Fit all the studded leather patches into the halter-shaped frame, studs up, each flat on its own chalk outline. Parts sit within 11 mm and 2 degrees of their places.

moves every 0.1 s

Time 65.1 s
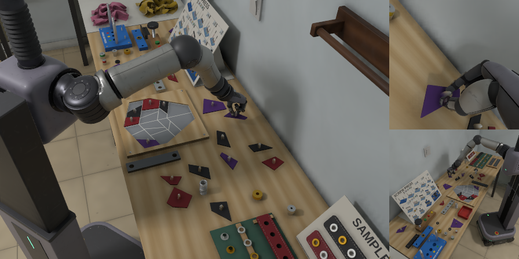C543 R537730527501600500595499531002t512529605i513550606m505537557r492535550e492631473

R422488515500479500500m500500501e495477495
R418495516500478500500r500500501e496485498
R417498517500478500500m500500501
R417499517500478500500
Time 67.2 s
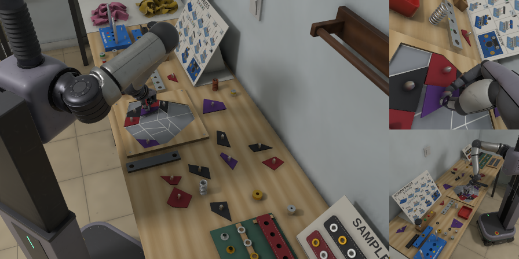C543 R452737544501600500543499590002t513529605i514550606m505537558r492535552e477633494

R501506499503504500500
R500507499502503500500
R498506501
R496504502
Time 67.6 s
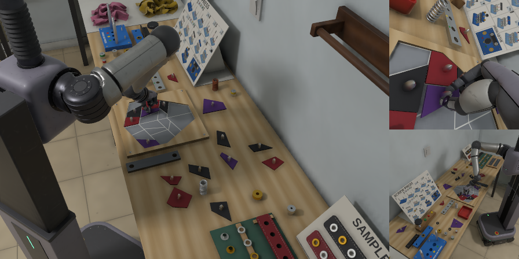C543 R453739544501600503546497589002t513529605i514550606m505537558r492535552e477635495

R496503502
Rt501504499i500496499
Rt500501500i500499500
Rt500499500i500501500
R499501500t500498500i500502500
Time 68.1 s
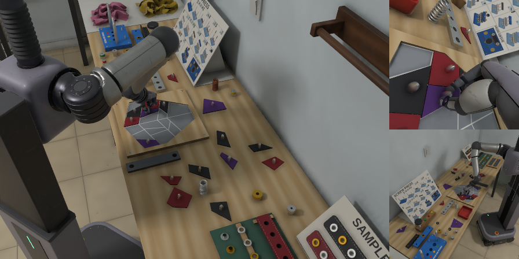C543 R452740544501600503547497588002t512529605i513550606m505537558r492535552e477636495

Rt500497500i500503500
Rt500495500i499504500
Ri499504499m500500502r500500502
Rt500498499i499502499r500499503
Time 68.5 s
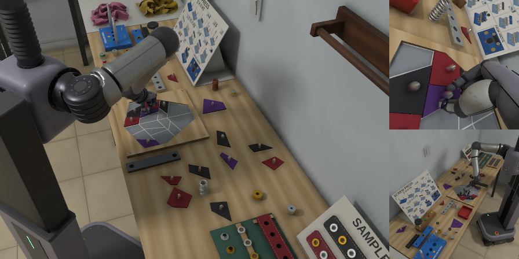C543 R452740544501600503547497588008t512525605i513554606m506537558r492535552e477637495

R499499500
Rm500500502r500500502
Rr500500501
Ri500499500m500500502
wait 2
R500486500498501501500
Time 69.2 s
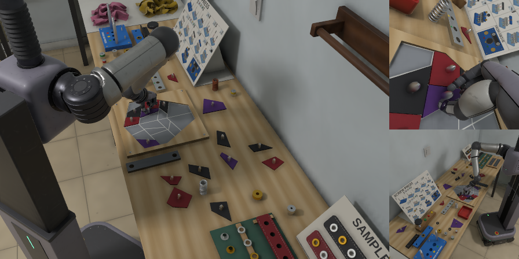C543 R452740544501600503547497588009t512524604i513554605m506537562r492534555e477636495

R503472498497505501500
R518462490497515501500
R537462480498527500500
R557473469499538500500e521478468
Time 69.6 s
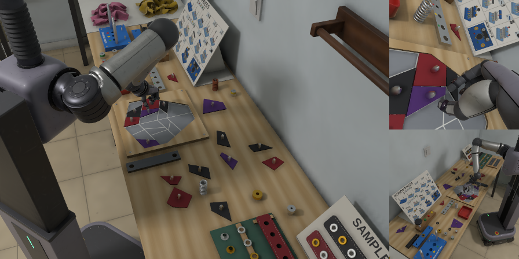C543 R455732543500600500554500584009t512524604i513554605m506537562r492534555e478628492

R569485462500544500500
R576494458500547500500
R579498458500547500500
R580499457500548500500
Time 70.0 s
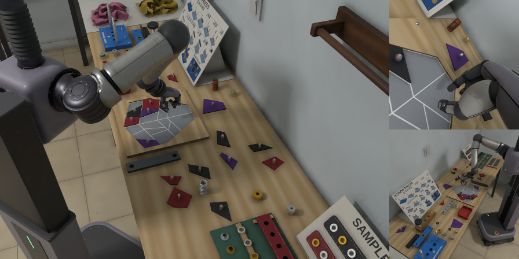C543 R479727530500600500589500546009t512524604i513554605m506537562r492534555e486625481

R580499457500548500500e521504466
R580499457500548499500e520507466
R579500457499547499500
R574505460499544500500
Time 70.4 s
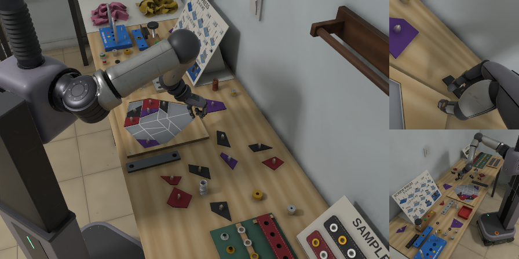C543 R505727517500600501600500496009t512524604i513554605m506537562r492534555e492626470

R565510464499540500500
R548516473500533500500
R532520482500525499500
R516516491500516499500
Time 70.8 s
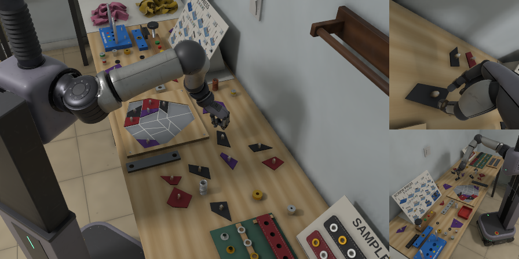C543 R521731508499600500592501461009t512524604i513554605m506537562r492534555e495632467

R507510496
hold
hold
R499499500
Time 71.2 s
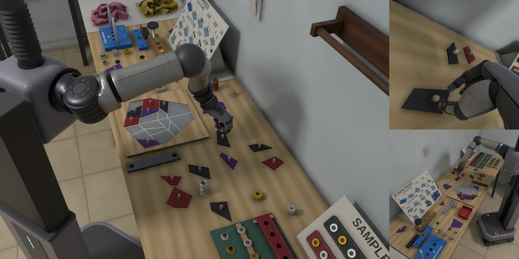C543 R524734507500600500588500452009t512524604i513554605m506537562r492534555e495634468

hold
R499500500
R498509501
R498518501
R498521501
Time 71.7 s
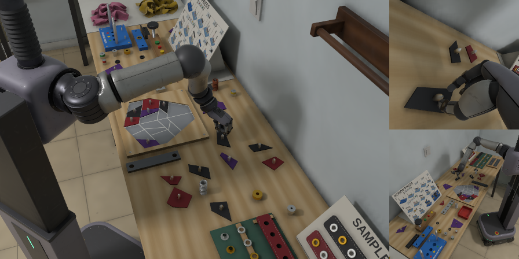C543 R524738507500600500588500452009t512524604i513554605m506537562r492534555e495636469

R498519500
hold
R499505500
hold
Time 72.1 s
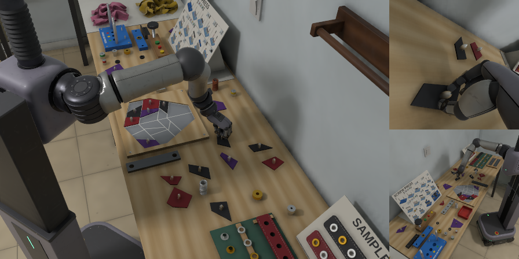C543 R524742507500600500588500452009t512524604i513554605m506537562r492534555e495639471

R499500500t500503500i500496500
Rt500504500i500495500
Ri501495500
Rt500504500i501494500
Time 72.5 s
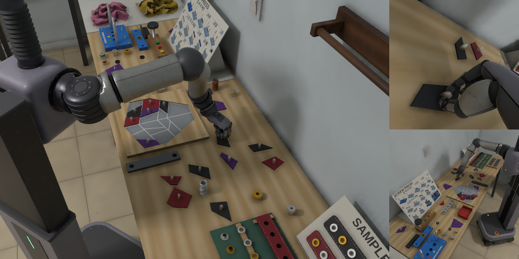C543 R524742507500600500588500452004t512527604i513550606m506537562r492534555e495639472

Ri501494500
Rt500502499i500496498
Rt501505498i501494497m500500498r500500498
Rt501506498m500500497
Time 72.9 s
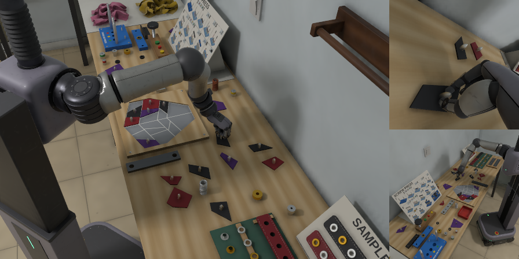C543 R524742507500600500588500452003t513527604i513548605m506537561r492534554e495639472

Rt501508498i501493498r500500497
Rm500500497
Rr500500498
hold
Rm500500497r500500498
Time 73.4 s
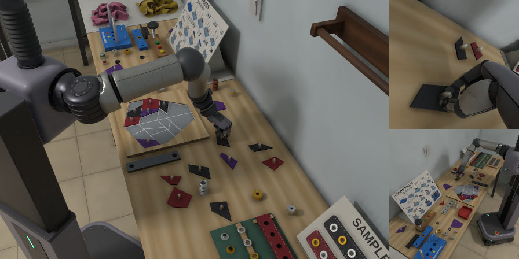C543 R524742507500600500588500452002t513528604i513548606m506537558r492534551e495639472

hold
hold
R499486500t501506499i501494498r500501499
R497474501500497500500t501505499
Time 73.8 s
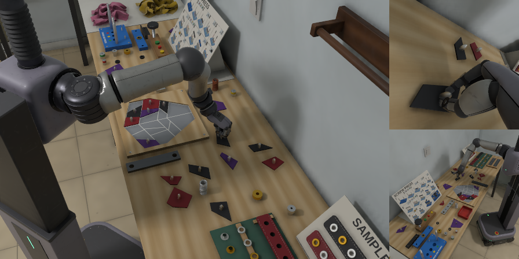C543 R524740507500600500588500452003t513527604i513548606m506537555r492534549e495639471

R488463504500487500500i501495499m500500501r500501500
R476461509500475500500t500505499r500500501
R461467515500465500500i500496499m500500502
R449477520500459500500t500504499r500500501
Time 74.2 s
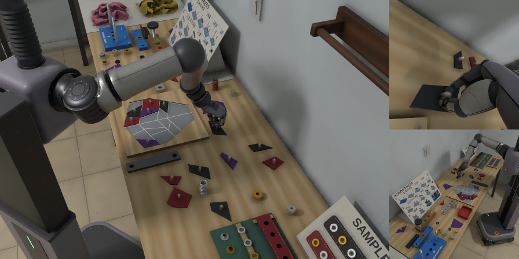C543 R517729510500600500597500476003t513527605i513548606m506537557r492535550e495629467

R441487523500456500500r500500501e494482501
R438494524500455500500e494488506
R436497525500455500500m500500501r500500501e493492511
R435499525500455500500e492494514
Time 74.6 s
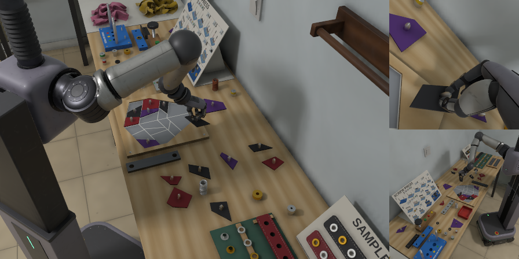C543 R498727518500600500597500524003t512527605i513548606m506537558r492535551e492624468

R435499525500455500500e491496516
R435499525500454500500e490497518
R436499525500454500500e490498519
R436500525500454500500e489498520
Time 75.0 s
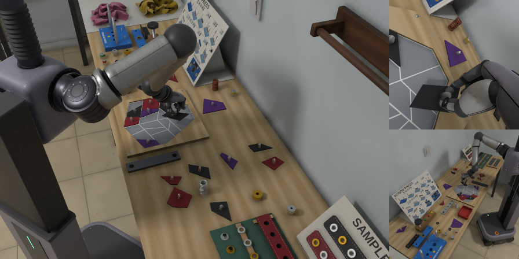C543 R479727525501600500574500567003t512527605i513548606m506537558r492535551e489623474

R436500525500455500500e487500522
R437502525500456501500e486501523
R444508522500458501500e488507522
R454516518500463500500e492515521
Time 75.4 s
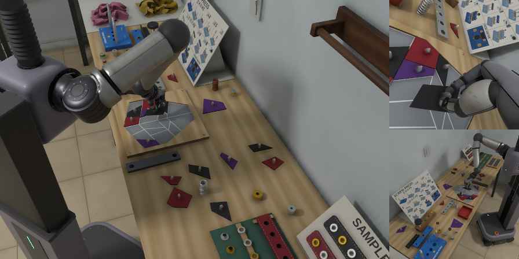C543 R460729533500600500535500594003t512527605i513548606m506537558r492535551e485623481

R469523512500473500500
R483525506
R492519502500493501500
R497511501
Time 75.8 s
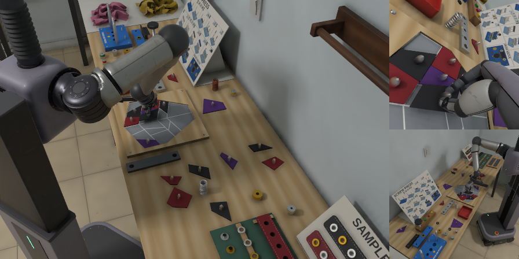C543 R454736535500600500518500598003t512527605i513548606m506537558r492535551e484630486

hold
R499501500
hold
hold
R500501500501501499500
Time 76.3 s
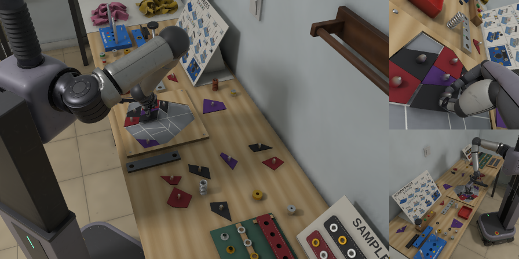C543 R454736535500600500517500599003t512527605i513548606m506537558r492535551e484631486

R500504501502502498500
R500506501
R500508501
R499507501
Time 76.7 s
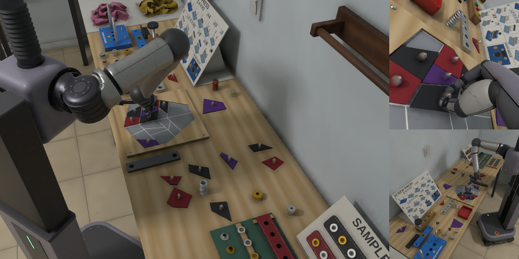C543 R454738535501600501519498598003t512527605i513548606m506537558r492535551e485633486

R497504502
R497503501
Rt501503499i501497499
R499501500t500501500i500499500
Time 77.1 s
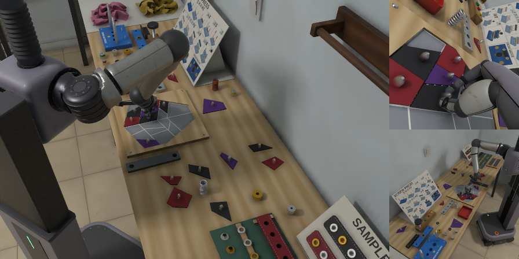C543 R454740536501600502519498598003t513527604i513548606m506537558r492535551e484634487

Rt500499500i500501500
Rt500498500i500502500
R499500500t500497500i500503500
Rt500496500i499504500
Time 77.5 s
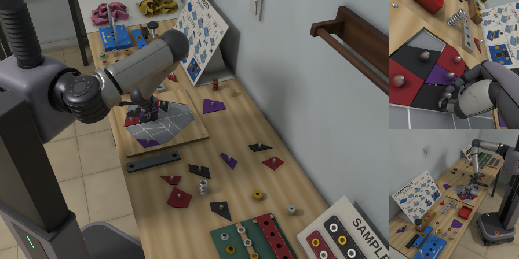C543 R454740536501600502519498598006t512525605i513550606m506537558r492535551e484635487

Rt500498500i499505500m500500501r500500501
Rt500500499m500500502r500499502
Rt500501500i500502499r500499503
Rm500500502
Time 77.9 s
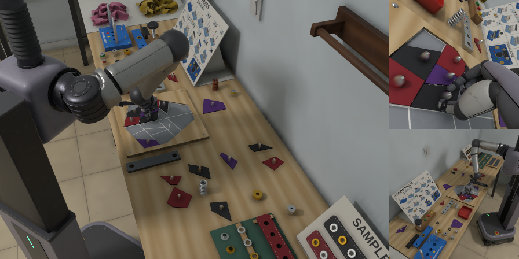C543 R454740536501600502519498598009t512524604i513554605m506537560r492534554e484635487

Rr500500502
Rm499500502
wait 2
R499486500500500501500
R499470500499500501500
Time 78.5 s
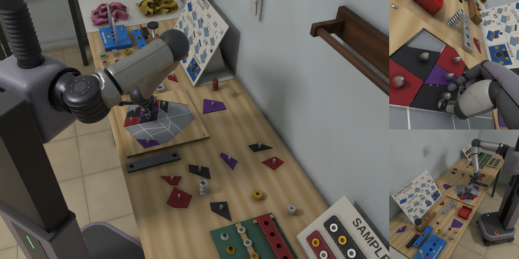C543 R454738536501600502519498598009t512524605i513555605m505537562r492534555e484634487

R499449500e495452485
R499434499499501501500e489438478
R499423499500504500500e481428473
R502419500500510500500e471425470
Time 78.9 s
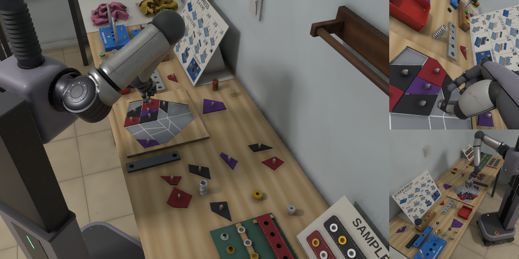C543 R454722536500600501520499598009t512524605i513555605m505537562r492534555e482617482

R511427502500522500500
R523440505499533500500
R536455508500542500500
R546466510500546500500
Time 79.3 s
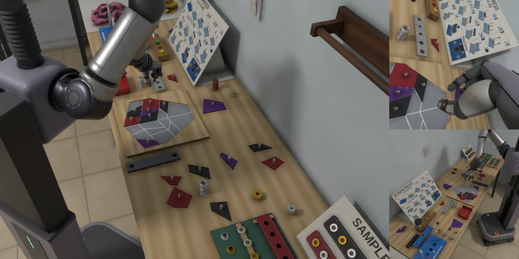C543 R462700537500600501552499585009t512524605i513555605m505537562r492534555e470598475

R552477512500548501500e480488505
R556485513500549501500e490500511
R557492513500549501500
R558496513500548500500
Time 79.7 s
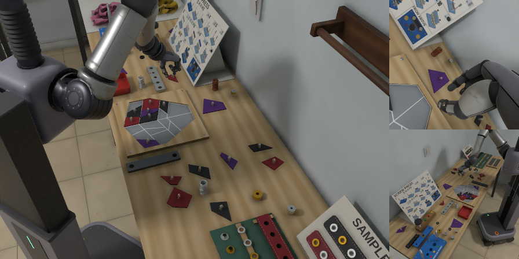C543 R477695541500600501585500553009t512524605i513555605m505537562r492534555e466596477

R557499513500547500500
R555499512500545500500
R548500511500540500500
R539500508500533500500
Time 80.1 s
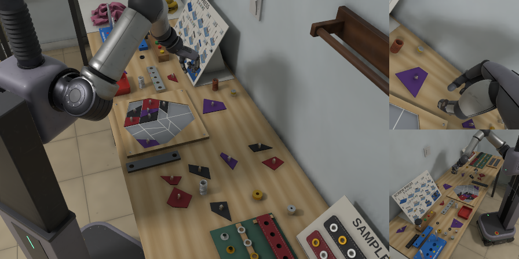C543 R496695546500600501600500502009t512524605i513555605m505537562r492534555e468604484

R525500505500522500500
hold
hold
hold
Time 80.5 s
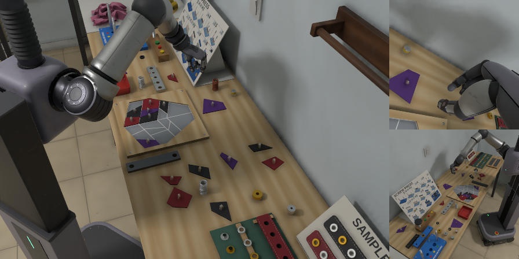C543 R501695547500600501599501488009t512524605i513555605m505537562r492534555e469608487

hold
R499499500
hold
B503502500
B507507500
R499499501 B512512500
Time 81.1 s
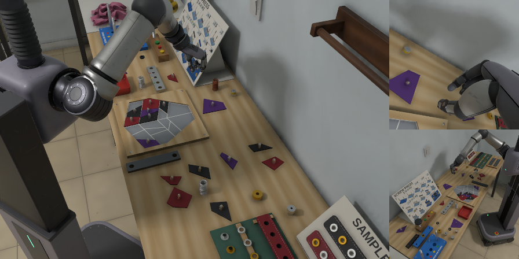C543 R501695548500600501599501488009t512524605i513555605m505537562r492534555e469608489

B518516500
B523520501
B528525501
B532529501
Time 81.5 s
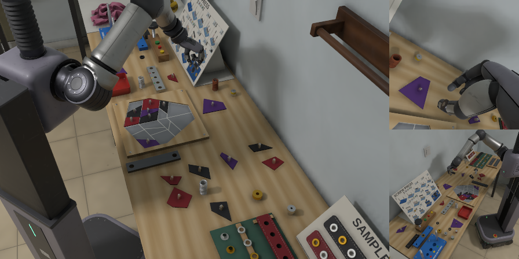C543 R499695560500600501599500488009t512524605i513555605m505537562r492534555e467608501

B536533500
B540536501
B544539501
B547542501
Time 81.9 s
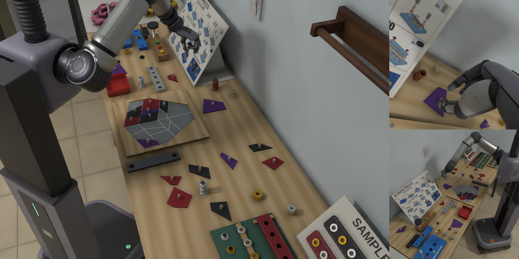C543 R495695579500600501599500488009t512524605i513555605m505537562r492534555e463608523

B550545501
B552547501
B554548501
B555549501
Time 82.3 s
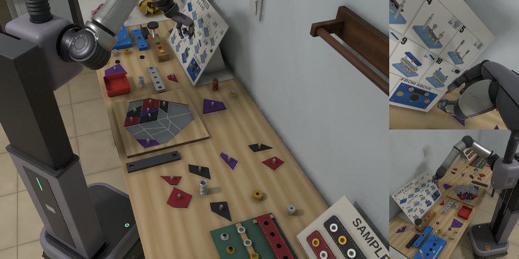C543 R490695607500600501599500488009t512524605i513555605m505537562r492534555e458608551

B556550501
B556551501
B556551501
B555550501
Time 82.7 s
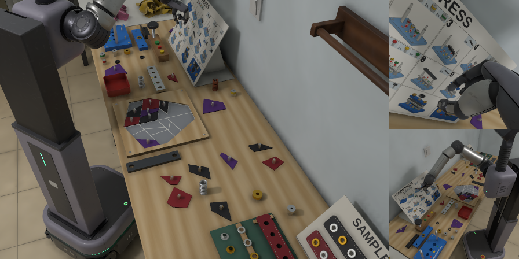C543 R483695643500600501599500489009t512524605i513555605m505537562r492534555e452608583

B554549501
B553547502
B551545502
B548543501
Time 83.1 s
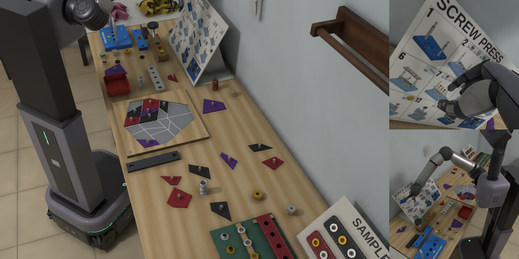C543 R477695673500600501599500489009t512524605i513555605m505537562r492534555e446608612

B545540500
B542537501
B538534501
B533531501
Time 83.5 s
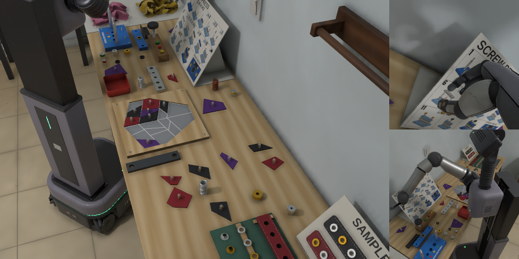C543 R473695697500600501599500489009t512524605i513555605m505537562r492534555e442608636

B529526500
B525522500
B520517500
B514513501
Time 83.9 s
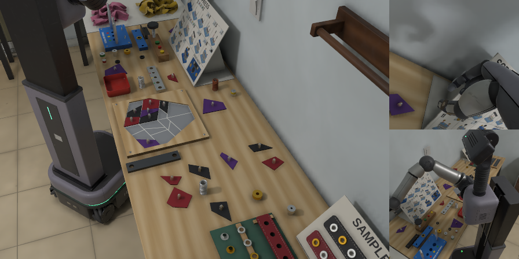C543 R470695711500600501599500489009t512524605i513555605m505537562r492534555e439608650

B509508501
hold
hold
hold
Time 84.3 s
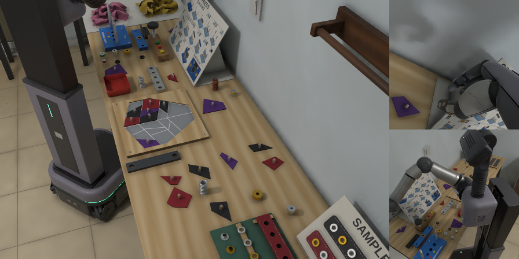C543 R469695714500600501599500490009t512524605i513555605m505537562r492534555e438608653

R502510498
R503522499499500500500
R504538499
R504550498
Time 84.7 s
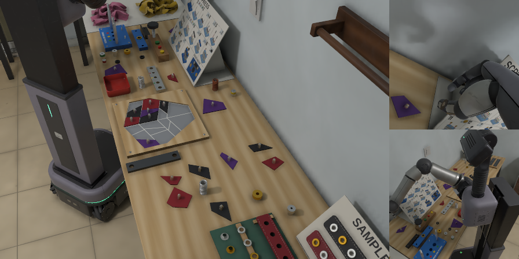C543 R470700713500600500599500489009t512524605i513555605m505537562r492534555e439611655

R503561498
R501567498
R500566499
R500560499
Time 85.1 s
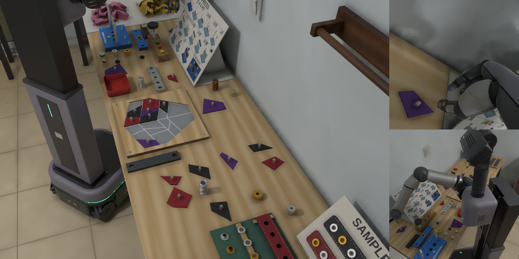C543 R471720713500600500599500489009t512524605i513555605m505537562r492534555e440623662

R499548499
R499535499
R499521499
R499510499
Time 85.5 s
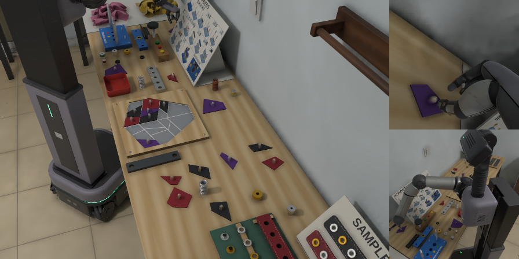C543 R471733713499600500599500489009t512524605i513555605m505537562r492534555e440633665

hold
hold
hold
R498509499
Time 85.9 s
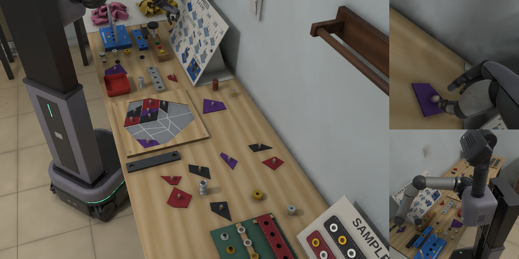C543 R471734713500600500599500490009t512524605i513555605m505537562r492534555e440634665

R497519499500501499500
R497523499e494518507
R498519500
R499511500
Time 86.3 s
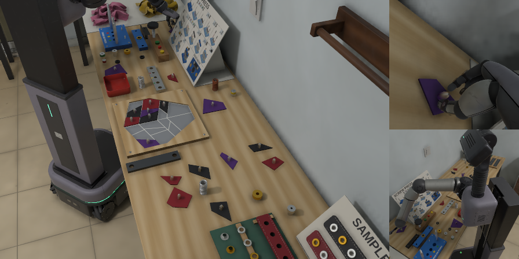C543 R471741713500600500599500489009t512524605i513555605m505537562r492534555e439639667

hold
hold
Rt500505500i500497500
Ri500496500
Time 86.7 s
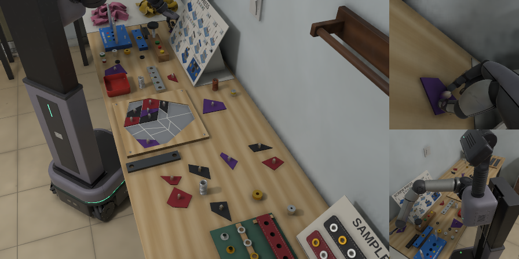C543 R471742713500600500599500489007t512526605i513554605m505537562r492534555e439640667

Rt500505500
Rt500505500i500496500
Rt500505500i500496500
Rt500502499i500498499
